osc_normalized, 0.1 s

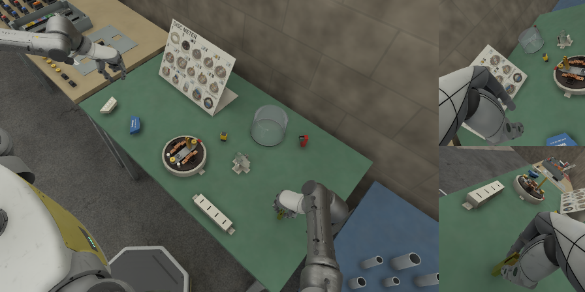R 625 -319 81, 0 0 -100, -11 99 0, 4, tips 16 36 134, 17 63 135, 7 48 69, -11 46 61. L 526 439 315, 0 0 -100, -87 50 0, 12, tips 15 -31 134, 16 -71 135, 7 -47 80, -11 -43 71. Base. Camera 229 -372 1044, 39 36 -84, 68 -73 1

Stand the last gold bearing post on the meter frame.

[-0.029, 0.139, 0.019, -0.001, 0.003, -0.009, 1.00, 0.000, 0.000, 0.000, 0.000, 0.000, 0.000, 0.000, 0.000, 0.000, 0.000, 0.000, 0.000, 0.000, 0.002, -0.001, 0.000, 0.000, 0.000, 0.77, 0.000, 0.000, 0.000, 0.000, 0.000, 0.000, 0.000, 0.000, 0.000, 0.000, 0.000, 0.000, 0.000, 0.000, 0.000]
